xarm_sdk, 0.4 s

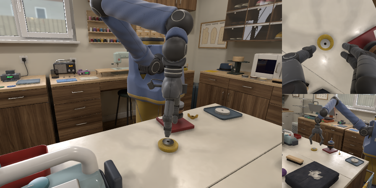R 607 -696 965, 0 -1 -100, -49 87 -1, 79, tips 0 -52 176, 15 50 178, -15 50 178. Base. Camera 920 -1145 1242, -69 67 -29, 69 72 1
arm.set_servo_cartesian([607.1, -695.7, 965.0, -179.6, -0.1, -150.4])
arm.set_gripper_position(443)
arm.move_thumb(0.0, -51.8, 176.5)
arm.move_index(15.2, 50.0, 178.1)
arm.move_middle(-15.2, 50.1, 177.9)
base.move(0.0, 0.0, 0.0)

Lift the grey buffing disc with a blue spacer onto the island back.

arm.set_servo_cartesian([575.6, -635.5, 1047.6, -179.9, -0.3, -150.4])
arm.set_gripper_position(446)
arm.move_thumb(0.0, -52.1, 176.5)
arm.move_index(15.2, 50.4, 178.1)
arm.move_middle(-15.2, 51.0, 177.9)
